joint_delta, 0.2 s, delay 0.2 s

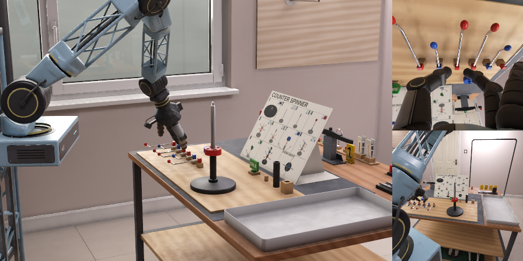R joints -5 47 51 123 -103 35 18, 526 461 92, 34 27 -90, -43 90 11, 26, tips 0 -26 176, 30 122 159, 0 24 178, -30 124 157. Torso joints 479. Base. Camera 564 -1870 702, 1 97 -24, 100 -1 -1

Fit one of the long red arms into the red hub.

R478549472454471501499499t500500500i500503498m500500500r500501500 B500500500
